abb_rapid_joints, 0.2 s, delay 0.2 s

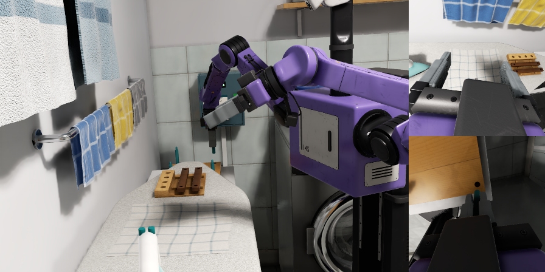R joints 151 32 -74 93 43 -60 -54, 191 -703 116, 1 0 -100, -39 -92 0, 13. L joints 162 73 51 124 -60 -53 32, 499 190 420, 72 -51 -47, -58 -82 0, 94. Torso joints 639. Base. Camera 852 1120 612, -32 -92 -23, -94 34 -7
T_ROB_R: MoveAbsJ [150.9,32.0,-74.2,93.5,42.7,-60.3,-53.5], vmax, fine, tool0;
T_ROB_R: g_MoveTo 13.0;
T_ROB_L: MoveAbsJ [162.0,73.2,51.3,123.7,-59.9,-53.4,32.1], vmax, fine, tool0;
T_ROB_L: g_MoveTo 94.0;
Set_torso [638.8];
Set_base [0.0,0.0,0.0];

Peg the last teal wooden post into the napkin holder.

T_ROB_R: MoveAbsJ [148.8,36.5,-71.4,92.9,41.8,-54.7,-55.9], vmax, fine, tool0;
T_ROB_R: g_MoveTo 0.0;
T_ROB_L: MoveAbsJ [162.0,73.1,51.3,123.7,-60.0,-53.4,32.2], vmax, fine, tool0;
